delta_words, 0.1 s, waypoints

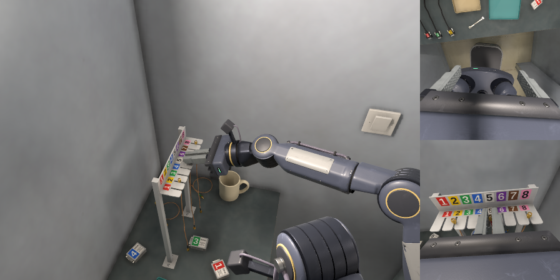R -67 679 656, -91 34 25, 26 0 97, 7. L 114 577 192, 0 100 0, 45 0 89, 110. Camera 1859, -1 68 73, 100 1 0

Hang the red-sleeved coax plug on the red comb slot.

R right 0 tipaway 0 close 7 L right 0 tipaway 0
